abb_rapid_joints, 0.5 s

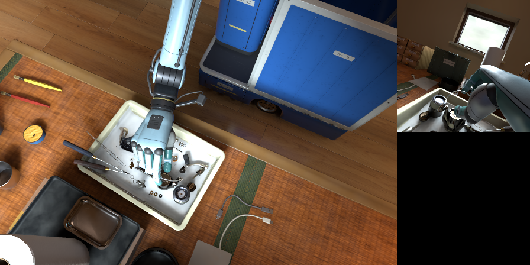R joints -85 33 63 56 -26 -50 27, 217 826 508, -31 55 -77, 0 81 58, 21, tips 18 29 148, 18 83 150, 8 52 89, -12 48 78, -26 47 71. Camera 89 965 1249, 11 -35 -93, -91 -41 5
MoveAbsJ [-84.7,33.1,63.3,56.5,-26.1,-49.5,27.1], vmax, fine, tool0;
g_MoveTo 20.9;
Set_thumb [17.8,28.7,148.3];
Set_index [18.0,83.1,149.6];
Set_middle [7.8,51.6,88.5];
Set_ring [-11.6,47.7,78.3];
Set_little [-25.6,46.7,71.1];

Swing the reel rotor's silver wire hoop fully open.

MoveAbsJ [-84.5,31.1,64.5,58.5,-26.1,-50.4,26.8], vmax, fine, tool0;
g_MoveTo 21.3;
Set_thumb [17.6,28.8,148.3];
Set_index [17.9,83.0,149.6];
Set_middle [7.8,51.8,88.1];
Set_ring [-11.6,47.6,78.2];
Set_little [-25.5,46.8,71.3];
